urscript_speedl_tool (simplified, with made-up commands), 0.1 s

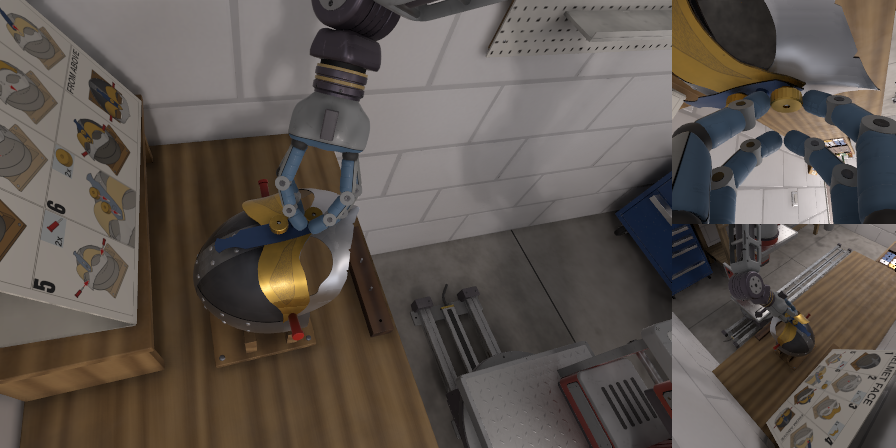R 32 420 280, -10 79 -61, 99 0 -17, 23, tips 18 -17 147, 18 22 147, -18 7 147, -18 -10 146. Base. Camera 702, 13 83 54, 99 -15 0

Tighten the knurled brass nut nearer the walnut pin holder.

speedl(in_tool([0.000, 0.000, 0.000, 0.00, 0.00, 0.00]), a=5)
rq_move(215)
set_thumb([0.000, 0.015, -0.008])
set_index([0.000, -0.015, -0.011])
set_middle([0.000, 0.000, 0.000])
set_ring([0.000, -0.019, -0.008])
set_base([0.000, 0.000, 0.00])
